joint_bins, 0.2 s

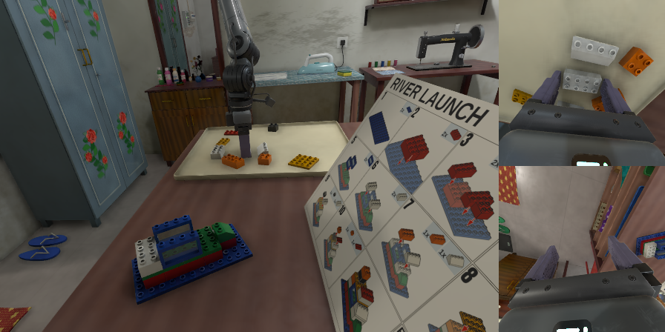R joints -22 5 -15 119 -15 -97 31, 280 -146 212, 0 0 -100, 0 100 0, 94. L joints -46 37 -5 92 -25 -35 -60, 64 406 24, 0 0 -100, 96 -29 0, 75. Torso joints 663. Base. Camera 809 172 351, -85 28 -45, 35 93 -9

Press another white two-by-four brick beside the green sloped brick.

128 128 128 128 128 128 128 255 128 128 128 128 128 129 128 139 128 128 128 128
